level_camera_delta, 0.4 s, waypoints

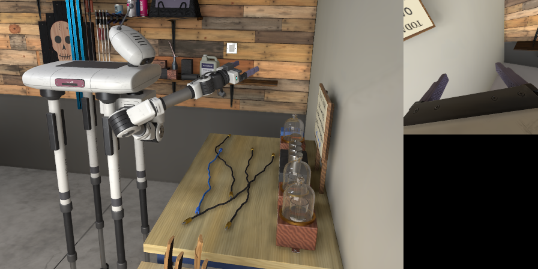R 191 242 1625, 78 -26 57, -61 -9 79, 110. Base. Camera 728, 0 32 95, 100 -1 0

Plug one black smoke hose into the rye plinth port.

R492569503441480488500 B500500500
